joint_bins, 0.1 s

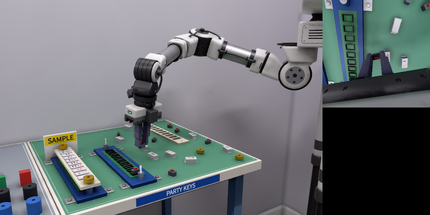R joints -2 109 -104 91 -78 79 109, 654 389 876, 13 -5 -99, -33 -94 0, 19. Torso joints 581. Base. Camera 239 1177 1186, 39 -89 -22, -92 -40 -1

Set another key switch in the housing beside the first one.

114 126 125 115 129 131 140 27 128 128 128 128
